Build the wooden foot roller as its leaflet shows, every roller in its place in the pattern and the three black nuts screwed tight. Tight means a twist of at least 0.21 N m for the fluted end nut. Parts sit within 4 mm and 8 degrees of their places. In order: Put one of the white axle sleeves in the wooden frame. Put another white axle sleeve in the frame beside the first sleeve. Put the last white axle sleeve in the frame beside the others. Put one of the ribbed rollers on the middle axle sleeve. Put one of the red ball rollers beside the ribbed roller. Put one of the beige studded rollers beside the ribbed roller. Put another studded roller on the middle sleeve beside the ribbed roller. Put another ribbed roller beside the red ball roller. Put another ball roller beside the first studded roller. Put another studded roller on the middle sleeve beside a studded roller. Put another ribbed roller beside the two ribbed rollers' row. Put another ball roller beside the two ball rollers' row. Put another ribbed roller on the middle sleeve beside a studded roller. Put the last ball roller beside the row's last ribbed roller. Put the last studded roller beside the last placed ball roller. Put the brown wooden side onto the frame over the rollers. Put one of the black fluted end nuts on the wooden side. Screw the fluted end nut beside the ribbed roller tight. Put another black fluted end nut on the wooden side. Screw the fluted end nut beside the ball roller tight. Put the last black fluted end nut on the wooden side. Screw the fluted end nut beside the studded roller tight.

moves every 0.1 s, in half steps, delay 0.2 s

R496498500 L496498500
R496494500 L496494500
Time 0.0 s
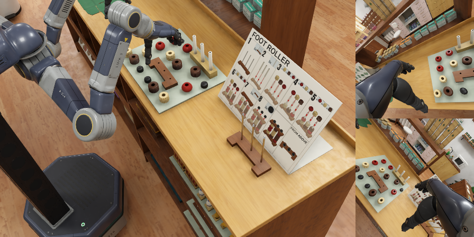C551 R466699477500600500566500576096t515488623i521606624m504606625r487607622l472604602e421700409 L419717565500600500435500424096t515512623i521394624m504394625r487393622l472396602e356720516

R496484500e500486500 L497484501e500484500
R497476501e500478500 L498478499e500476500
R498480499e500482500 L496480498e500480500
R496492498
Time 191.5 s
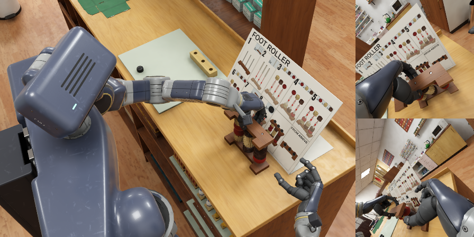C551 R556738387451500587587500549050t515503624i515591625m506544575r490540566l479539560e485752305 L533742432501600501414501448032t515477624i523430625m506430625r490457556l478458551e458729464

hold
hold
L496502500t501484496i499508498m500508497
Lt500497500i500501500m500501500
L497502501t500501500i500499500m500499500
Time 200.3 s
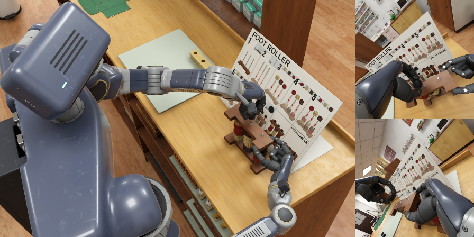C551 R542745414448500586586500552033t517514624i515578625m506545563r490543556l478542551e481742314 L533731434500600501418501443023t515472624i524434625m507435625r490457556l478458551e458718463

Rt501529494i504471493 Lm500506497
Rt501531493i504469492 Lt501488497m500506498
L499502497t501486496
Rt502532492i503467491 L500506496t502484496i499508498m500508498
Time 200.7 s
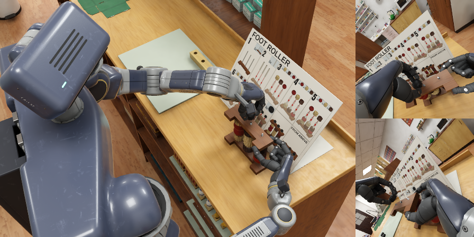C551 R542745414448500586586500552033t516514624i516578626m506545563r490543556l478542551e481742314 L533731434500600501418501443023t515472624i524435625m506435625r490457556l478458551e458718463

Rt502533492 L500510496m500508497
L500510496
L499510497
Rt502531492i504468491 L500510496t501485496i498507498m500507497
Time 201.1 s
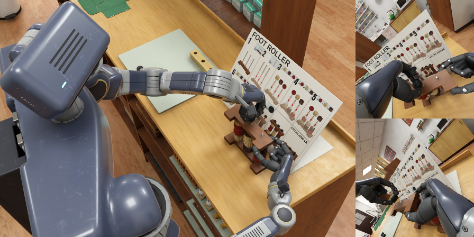C551 R542745414448500586586500552033t516514624i515578625m506545563r490543556l478542551e481742314 L533733433500600501418501443023t515472624i524435625m506435625r490457556l478458551e458719462

L499510497
Rt501530493i503469492 L499510497t501487496m500506497
L498510499i499507498m499506498
Rt502532493i503468491 L498510499t502486496
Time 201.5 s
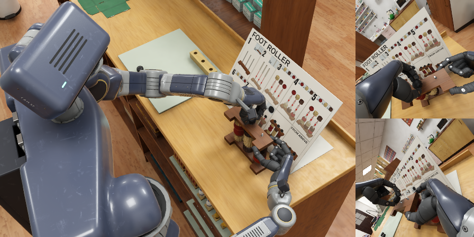C551 R542745414448500586586500552033t516514624i515578625m506545563r490543556l478542551e481742314 L534736432500600501418500443023t515473624i523435625m507435625r490457556l478458551e457720462

L497510501t502484496i499508498m500507498
Rt502530493i504469492 L497510501t502482495i499509498m500509497
Rt501529494i503471493 L498508499
L498498499
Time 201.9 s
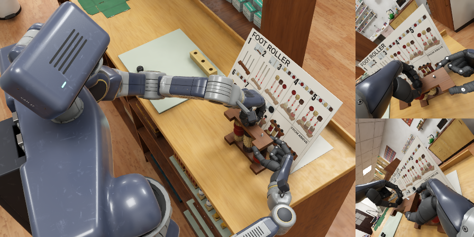C551 R542745414448500586586500552033t516514624i515578625m506545563r490543556l478542551e481742314 L534738433501600501418501443023t515472624i524435625m506435625r490457556l478458551e456721461

Lm500508497
hold
hold
hold
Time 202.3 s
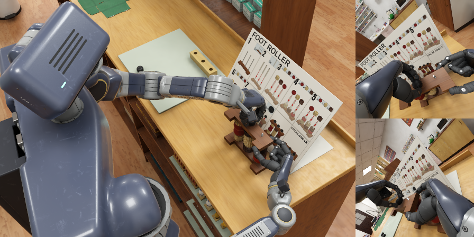C551 R542745414448500586586500552033t515514624i514578625m506545563r490543556l478542551e481742314 L534737433500600501418501443023t515472624i524435626m507435625r490457556l478458551e456721461

L498500499
hold
L498500499500526500500t501484496i499508498m499507498
L498500499499568502500t501485496
L496500498499594502500t501486496i499507498e446494541
L496500498500602500500m500506498
L498500499500602500500t501487497
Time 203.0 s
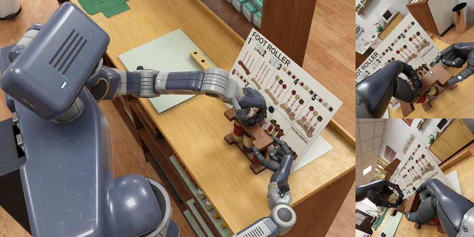C551 R542745414448500586586500552033t515513624i514578625m506545563r490543556l478542551e481742314 L533737433499600500402499481023t515472624i524435626m506435625r490457556l478458551e449720466

L498500499500602500500i499507498
L498500499498602499500
L498500499497602501500
Rt500529494 L498500499499604502500
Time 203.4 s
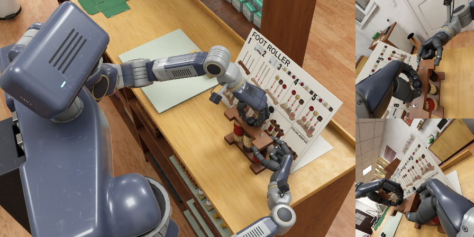C551 R542745414448500586586500552033t516513624i514578625m506545563r490543556l478542551e481742314 L533738433500600501422499562023t515473624i524435625m506435625r490457556l478458551e446715473

L498500499500604500500
L498500499500602500500
L496500498500602500500t500488497i499506498m501505498e584442480
L498500499500602500500
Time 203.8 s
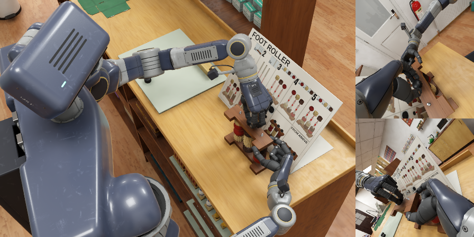C551 R542745414448500586586500552033t515513624i514578625m506545563r490543556l478542551e481742314 L533738433500600501487499599023t515473624i524435625m506435625r490457556l478458551e459705473

L498500499500602500500
L499500497500580500500t500494499i499503500m500503499
L501500498500546500500t500501500i500500501m499500500
L500500500500492500500t500501500i500499500m499498500
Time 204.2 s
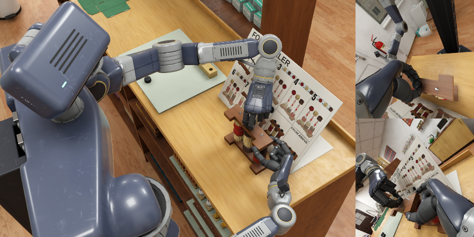C551 R542745414448500586586500552033t515513624i514578625m506545563r490543556l478542551e481742314 L534737433500600500550500587024t516473624i524434626m507435625r490457556l478458551e475694465

L499502502503436499500t499502500i500497500m499497500e453528536
L497502501503404499500t499503500i500496499m500496500
L497500501501394498500t500505500i500494500m500494500r500502502l500501502
L498498499499394497500t500504500i500496500r500501504l500501503e414554533
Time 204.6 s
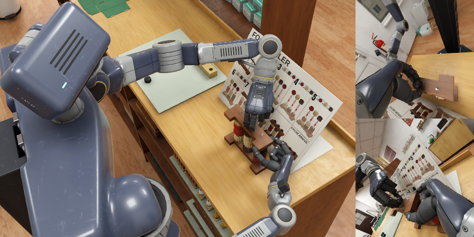C551 R542745414448500586586500552033t515513624i514578625m506545563r490543556l478542551e481742314 L534738433499600501504499600031t515476625i524431625m506431625r490457556l478458551e468699470

L498498499499394497500r500502507l501503504
L498498499498394499500l501501505
L498498499498394499500m501500500r500500504
L497498496500394500500r500500502l500500503
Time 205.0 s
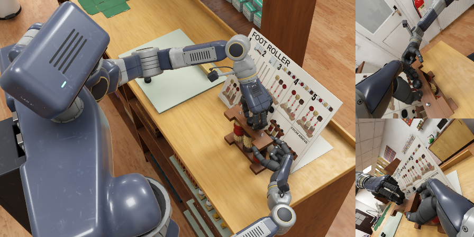C551 R541745414448500586586500552033t515513624i514578625m506545563r490543556l478542551e481742314 L534738433500600501439499579037t515479624i524427626m506427625r490459562l479461556e450710474

L497498496500394500500r500500502e480526487
L499500497501394498500l500500502
L500500500501394498500r500501501
L499500497500394500500r500501501
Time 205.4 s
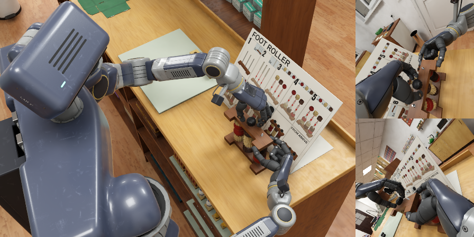C551 R541745414448500586586500552033t515513624i514578625m506545563r490543556l478542551e481741314 L534738433500600500401500511037t515479624i524427626m507427625r490459565l478461559e445717471

L499500497502394501500t500499500i500502500e567504457
L498500499502394501500t500495500i500506500m500505500
L498500499502394501500
L496500498502422501500t500495500i500506500m500505500e562488454
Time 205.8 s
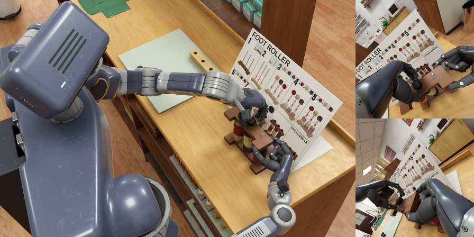C551 R542745414448500586586500552033t515513624i514578625m506545563r490543556l478542551e481742314 L534738433501600500429500430031t515477625i524431626m507430625r490460566l478461560e457719461

L496500498504464502500t500500499m500505500
L497500501501490503500t500494499i500503499m500503499
Lt501483495i499508497m499507497r500499498l501500498
Lt503472491i498512496m499511495r500500497
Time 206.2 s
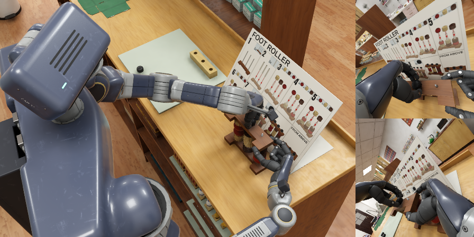C551 R542745414448500586586500552033t515513624i514578625m506545563r490543556l478542551e481742314 L534738433501600500449500414025t515474624i524436625m507434625r490460566l478461560e465718456

L497500501502528501500t503472490i498513496m499512495l501500497
L497498501502570501500t502481495i498509498m500509497r500500497
L496498503499596502500r500500497l500500498e431506556
L496500503499602502500t501480494i499510497l500500498
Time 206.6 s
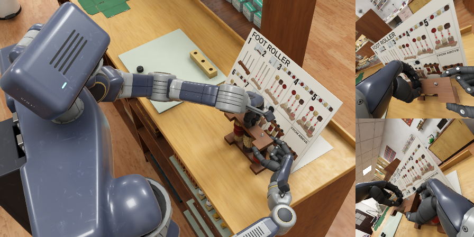C551 R542745414448500586586500552033t515513624i514578625m506545563r490543556l478542551e481742314 L534738432500600501424500435022t516472624i523436625m506434625r491460562l479461556e460719459

L497500501500604500500i499510497r499500497l500500498e434494550
Rt499529494 L499500502498604499500t499482494i499509497m500507497l500499498
L499500502498604499500t498484496i498507498m500506498r500499497l500499498
L499500502498604499500t498486496l500499498
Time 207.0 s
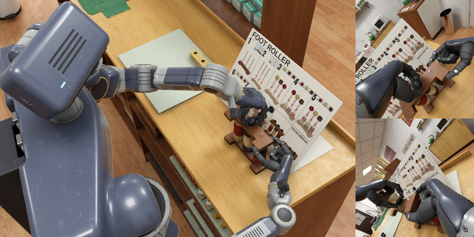C551 R542745414448500586586500552033t514514624i514578625m506545563r490543556l478542551e481742314 L534738433499600501400499507022t517472624i524436625m507434625r490460559l479460554e447718470

L499500502498604499500i499506498r500499498l500499498
L501500503498604499500t498486496m499505498r500499499
L502498501500606500500l500499499
L500498500500606500500t498485496i499507498m500506498r499499499
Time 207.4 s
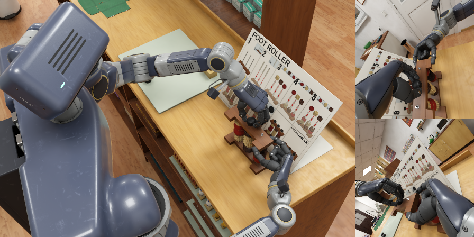C551 R542745414448500586586500552033t513514624i514578625m506545563r490543556l478542551e481742314 L533738433499600501427499568023t516473624i524436625m506434625r490459557l478459552e448711475

L500498500498604499500t498484496i499508498m500507498r499499499
L500498500497604501500t498483495i499509498r499498499e584444475
Rt502529494i504470492 L501498498499604502500m500508497
L501500498500604500500t498485495i498508497m500507497r500499500
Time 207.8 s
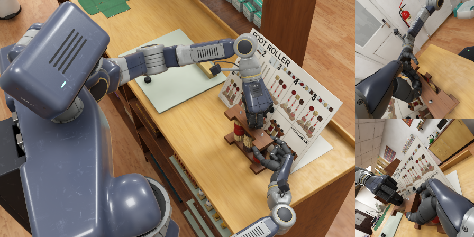C551 R542745414448500586586500552033t513514624i514578625m506545563r490543556l478542551e481742314 L533738433500600501505499600022t516472624i524436625m506434625r490457556l478458551e463701472

L502498496498584499500t499493498i499504499m500504499
L500498496500548500500t501500500i500499500m499500500r500501500
Rt502530493i504469492 L499500497500494500500t500501500i500498500m500498500e501496503
L499500497500438500500t499502500i500497500m500497500e456524535
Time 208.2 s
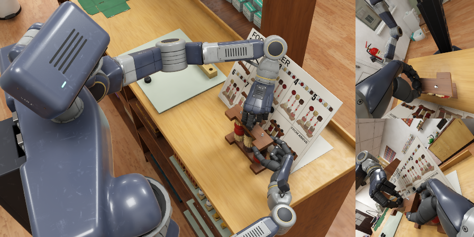C551 R542745414449500586586500551033t514513624i515578625m506545563r490543556l478542551e481742314 L534738433500600501550499586025t517474624i524435625m506433625r490457556l478458551e476693464

L496500498500406500500t499503500i500496500m500496500
Rt503532493i502468491 L496498500501396498500t500505500i500494500m500496500r500501502l500501502
Rt504533492i502467490 L496496498499394497500t500504500m500497500r500501504e413552535
L496498498498394499500l501502505
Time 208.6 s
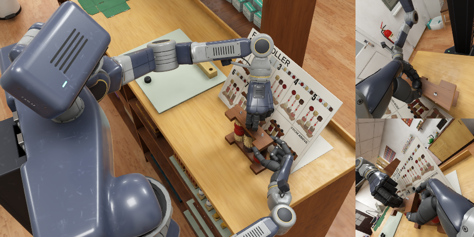C551 R542745414449500586586500551033t513514624i517578626m506545563r490543556l478542551e480742314 L534738433500600501484499599034t516478624i524429625m506429625r490458557l478459552e463701473

L496500498500394500500m500499500r500501506l501501504
L499498497500394500500l500500503
L499498497498396499500i499500500r500501505l500500503
L496498498499398497500r500500502l500500502e481526489
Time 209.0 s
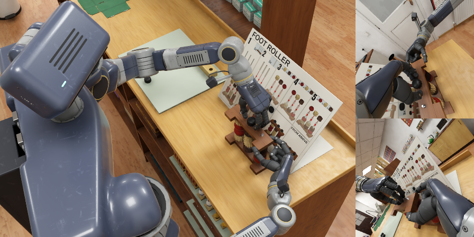C551 R542745414449500586586500551033t513514624i517578626m506545563r490543556l478542551e481742314 L534738433499600501418499557037t515479624i524427625m506427625r490460563l478460557e447711475

Rt505533493i501468491 L496498498501398498500r500500502
L499500497500396500500l501500501
L499500497500394500500
Rt504531493i504470492 L498500499502394501500l501501501e568504455
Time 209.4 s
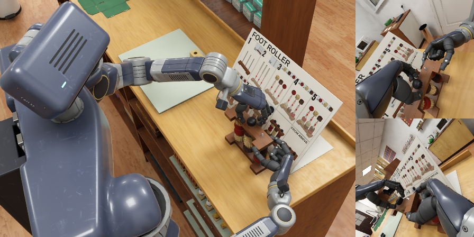C551 R542745414449500586586500551033t515513625i515578625m506545563r490543556l478542551e481742314 L534738433500600500400500494037t515479624i523427625m506427625r490460566l478460559e447717471

Rt503530494i504471493 L498500499502394501500t500495500i500505500m500504500
Rt502529494i504472493 L498500499502394501500
L496502498501418503500i500505500m500504500e564490449
L496500498503458504500t499496500i500505500m500504500
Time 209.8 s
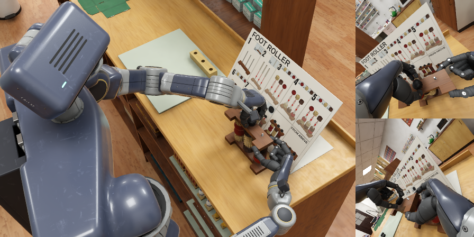C551 R542745414448500586586500552033t516513625i515578625m506545563r490543556l478542551e481742314 L534738433501600500434501425030t516476624i523431625m506430625r490460566l479461560e461718460

Lm500504500
Lt500501500i501500500m501500500
Lt501487497i499506498m500505498r500500498l500500499
Lt503475491i498512496m499511495r500500497l500500497
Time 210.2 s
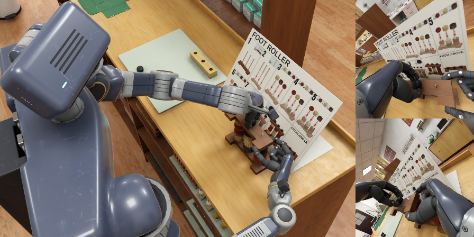C551 R542745414448500586586500552033t516513625i515578625m506545563r490543556l478542551e481742314 L534738433500600501449501414026t515475625i524434626m506433625r490460566l479461560e466717457

Lt503471489i498514495m499513494
L495500502t502474490m500512495r500500497l501499497
Rt501530493i504471492 Lt502474491i498514496m500512496r500500497
L496500503t502475491l501499498
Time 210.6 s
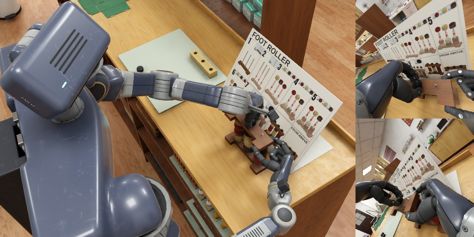C551 R542745414448500586586500552033t516513625i515578625m506545563r490543556l478542551e481742314 L534738433500600501449501414022t516471624i524435625m506434624r490460563l479461556e466717457

Lt501477492i498512496m500511496r500500497l500500498
Rt502532493i502469492 Lt501480494i498511497m500509497l500500498
Rt503533492i502468491 L496500503500508500500t501483495i499509497m500507497r500499497l500500498
L496500503500544500500t500485496i499508498m500507498l500499498
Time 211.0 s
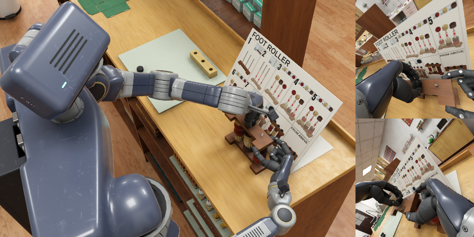C551 R542745414448500586586500552033t515513625i516578625m506545563r490543556l478542551e481742314 L534738433500600501448501414022t516472624i524435625m506435625r490460559l479460553e465717457

L497502501500582500500t500486496i499507498m500506498r500499498e440506552
Rt502531493i503469492 L497500501497600501500r500499498l500499499
L496500500497604501500t500485496l500499499e427498554
L496502500500604500500t500483495i498508498m499507498r500499499
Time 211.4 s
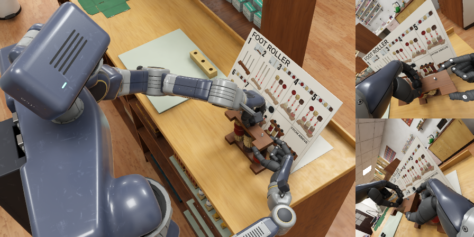C551 R542745414448500586586500552033t515513625i515578625m506545563r490543556l478542551e481742314 L534738433499600501414500449023t516473624i524435625m506435625r490459557l478459552e455718465

L497500501500604500500t500482495i498509498r499498499
Rt502530493i504471492 L497500501498606499500m500508497
L497502501498606499500
L497500501498604499500
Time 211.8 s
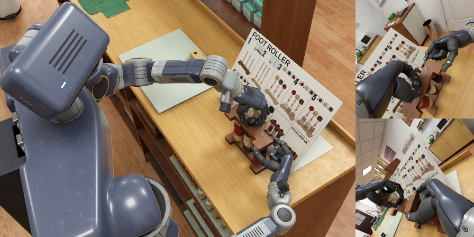C551 R542745414448500586586500552033t515513624i515578625m506545563r490543556l478542551e481742314 L534738433499600501406499534022t516472624i524435625m506434625r490457556l478458551e445714474

L497500501497604501500
L498500499497604501500t500484495m500507497
Rt502531493i503470492 L498500499500604500500e571454491
L498500499500606500500t500485496m500507498
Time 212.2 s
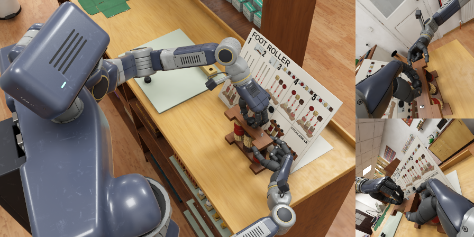C551 R542745414448500586586500552033t515513624i516578625m506545563r490543556l478542551e481742314 L534738433499600501456499590022t516472624i524435625m506434625r490457556l478458551e452707476

L498500499500606500500
L498500499500604500500
L498500499499598502500t500488497i499507498m500506498e583444447
L498500499499568502500t500496499i500502499m500502499
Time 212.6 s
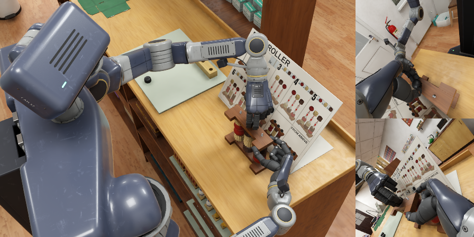C551 R542745414448500586586500552033t515513624i516578625m506545563r490543556l478542551e481742314 L534738433500600501532499595023t516472624i524435625m506434625r490457556l478458551e469697470

L498500499500528500500t500501500i500499500m500499500
L496500498501470498500t500502500i500498500m500497500
L496502498503420499500t500503500i500497500m500496500
L497500501500398500500t500503500i500496500m500495500e420548550
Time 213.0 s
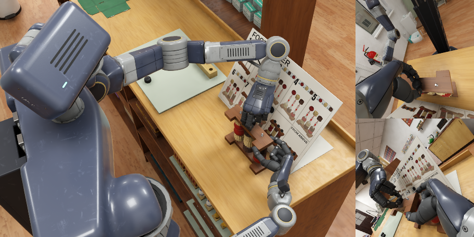C551 R542745414448500586586500552033t515513624i516578625m506545563r490543556l478542551e481742314 L534738433500600501534499594027t516475624i524433625m506432625r490457556l478458551e474693467

L497498501498394499500t500504500i500494500r500502504l501502503
L496498498498394499500r500501504l500501503
L497498496499394497500t499502500r500502507l501502505e422540521
L499498497501396498500r500500504l500501503
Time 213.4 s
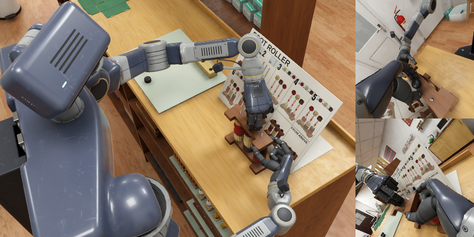C551 R542745414448500586586500552033t515513624i516578625m506545563r490543556l478542551e481742314 L534739433500600501457499590036t516479624i524427625m506428625r490458559l478459554e456704476

Rt503531493 L498496499500400500500r500500503
L496498498498400499500r500500502l500500502
L499500497498400499500r500500502
L499500497500398500500r500500502
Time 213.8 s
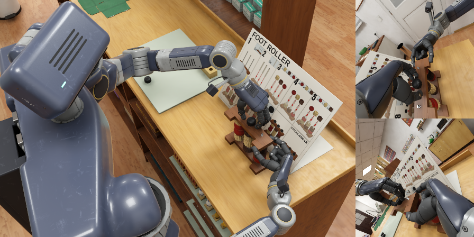C551 R542745414448500586586500552033t515513624i516578625m506545563r490543556l478542551e481742314 L533738433500600500407500536037t515479624i524427625m506428625r490459564l478461557e444711477

L499500497502394501500l501500502
L498500499503394499500r500501501e556514460
L498500499503394499500t500498500i500503500m500502500r500501501
L498500499502394501500t500495500i500505500m500504500e581498444
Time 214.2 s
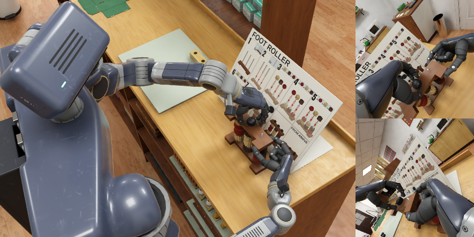C551 R542745414448500586586500552033t515513624i516578625m506545563r490543556l478542551e481742314 L534738433500600500405500469037t515479624i524427625m506428625r490459565l479461559e450716470

L498500499502396501500i500505500
L496498498502428501500t500496500i500505500m500504500
L496500498501470503500t500501500i500505500m500504500
Rt504531493 Lt500499500i500501500m500500501
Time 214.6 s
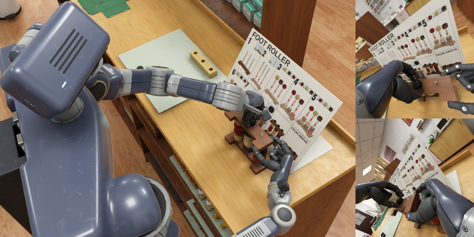C551 R542745414448500586586500552033t515513625i516578625m506545563r490543556l478542551e481742314 L534738433501600500448501414027t515475624i524433625m506432625r490460566l479461560e465716459

L496500500t501487497i499505499m500504499r500500499l500500499
Lt503474492i498511496m499510496r500500497l500500497
L497500501500528500500t502477493
L499500502500568500500t502480494i498512496r500500497l501500497e451500548
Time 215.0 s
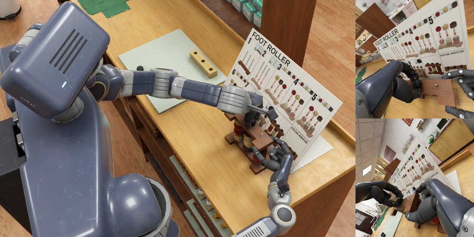C551 R542745414448500586586500552033t516513625i516578625m506545563r490543556l478542551e481742314 L534738433500600500449500414023t515472624i524434625m506434625r490460565l479461558e465716458

L497498501500594500500r500500497l501499498
L497498501500604500500t502478493l501499498e427496558
L497500501500604500500t502477493i498512497m501509497r500500497l500500498
Rt502532492i502469491 L498498499500604500500
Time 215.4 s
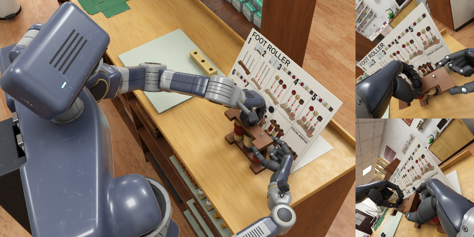C551 R542745414448500586586500552033t516513625i516578625m506545563r490543556l478542551e481742314 L534738433499600501408500460022t515472624i524435625m505435624r490460561l479460555e453716469

L498498499500604500500t501478493r500499497l500500498e461474538
L498500499498602499500t500481494m500509497l500499498
Rt502531493i505470493 L498500499497600501500t500484495i499509497m500507497r500499498l500499498
L498500499497602501500t500486496i499508498m500506498r500499498
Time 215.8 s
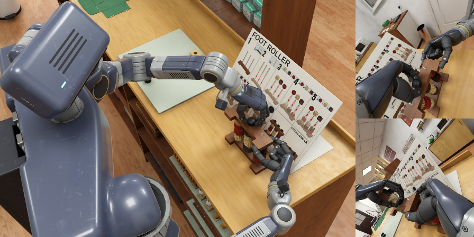C551 R542745414448500586586500552033t517513624i513578625m506545563r490543556l478542551e481742314 L534738433500600501406499535022t515472624i524435625m506435625r490459558l478460553e444711477

Rt501529494i505472493 L498500499498604499500t500487497l500499499
L498498499500604500500r500499499
L498500499499604502500r500498499
L496500498499604502500t499488497m500506498e587452470
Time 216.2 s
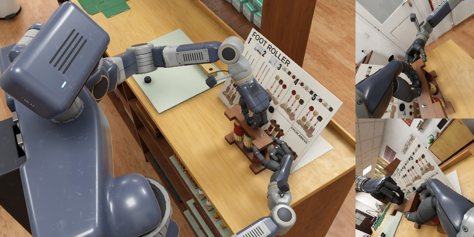C551 R542745414448500586586500552033t517513625i515578625m506545563r490543556l478542551e481742314 L534738433500600501466499594023t515472624i524434626m506434625r490458556l478458551e453704477

Rt501530493i503470492 L496500498500604500500
L498500499500604500500t500489497m500505498
L498498499500584500500t500494499i499504499m500503499
L496498498500550500500t501500500i500499500m500501500
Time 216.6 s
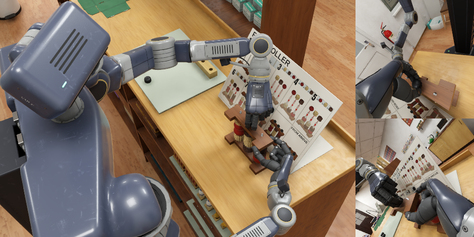C551 R542745414448500586586500552033t516513624i515578625m506545563r490543556l478542551e481742314 L534738433500600500540500592023t514473624i524435625m506434625r490457556l478458551e472694469

L496500498500498500500t500501500i500498500m500498500e504494500
L497500501502442501500t500502500i500497500m500497500e459518534
L497500501501406498500t500503500i500496500m500496500
L497498501501394498500t500505500i500494500m500495500r500501502l500501501
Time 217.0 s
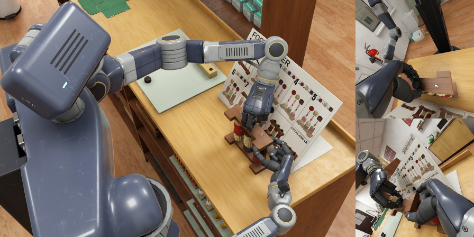C551 R542745414448500586586500552033t516513624i515578625m506545563r490543556l478542551e481742314 L534739433500600501534499594027t514475625i524432626m506432625r490457556l478458551e472693469

L496498498498394499500i500496500r500504504l500500503e412546541
L499498497498394499500r500501505l500501503
L498498499501396498500r500501503l501502506
L498498499499398497500r500499505
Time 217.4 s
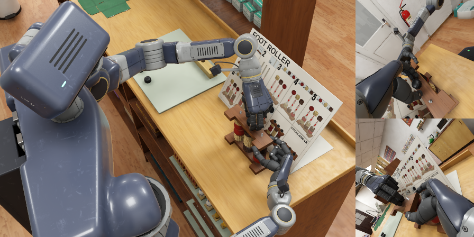C551 R542745414448500586586500552033t516513624i515578625m506545563r490543556l478542551e481742314 L534739433499600501449499586037t514479625i524427626m506428625r490459560l478459554e454703477

L497498496499400497500l500500503
Rt500530493 L497498496498402499500l500500502
L499498497500402500500r500500502e502518488
L499500497500398500500
